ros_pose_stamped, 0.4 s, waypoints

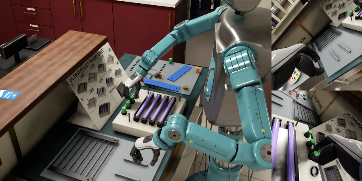R 499 -97 90, 0 0 -100, 85 53 0, 12, tips 14 34 124, 24 60 125, 7 62 125. L 349 441 203, 0 0 -100, -98 18 0, 30, tips 15 -24 124, 23 -69 125, 7 -70 125. Base. Camera 227 1266 1070, 15 -81 -56, -99 -17 -2
right_pose: {position: {x: 0.4990, y: -0.0966, z: 0.0896}, orientation: {x: -0.485, y: -0.874, z: 0.001, w: 0.000}}
right_gripper: {position: 0.0120}
right_thumb: {thumb_x: 0.0139, thumb_y: 0.0341, thumb_z: 0.1237}
right_index: {index_x: 0.0236, index_y: 0.0602, index_z: 0.1248}
right_middle: {middle_x: 0.0072, middle_y: 0.0619, middle_z: 0.1251}
left_pose: {position: {x: 0.3493, y: 0.4406, z: 0.2030}, orientation: {x: 0.641, y: -0.768, z: 0.000, w: 0.001}}
left_gripper: {position: 0.0302}
left_thumb: {thumb_x: 0.0148, thumb_y: -0.0241, thumb_z: 0.1243}
left_index: {index_x: 0.0235, index_y: -0.0689, index_z: 0.1253}
left_middle: {middle_x: 0.0068, middle_y: -0.0696, middle_z: 0.1251}
base: {forward: 0.0000, left: 0.0000, turn_left: 0.000}

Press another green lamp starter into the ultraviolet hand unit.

right_pose: {position: {x: 0.4964, y: -0.0973, z: 0.0706}, orientation: {x: -0.480, y: -0.877, z: 0.003, w: 0.001}}
right_gripper: {position: 0.0000}
right_thumb: {thumb_x: 0.0173, thumb_y: 0.0564, thumb_z: 0.1147}
right_index: {index_x: 0.0215, index_y: 0.0481, index_z: 0.1208}
right_middle: {middle_x: 0.0060, middle_y: 0.0485, middle_z: 0.1191}
left_pose: {position: {x: 0.3491, y: 0.4405, z: 0.2031}, orientation: {x: 0.641, y: -0.768, z: 0.004, w: -0.002}}
left_gripper: {position: 0.0297}
left_thumb: {thumb_x: 0.0150, thumb_y: -0.0248, thumb_z: 0.1242}
left_index: {index_x: 0.0234, index_y: -0.0691, index_z: 0.1252}
base: {forward: 0.0000, left: -0.0003, turn_left: 0.000}
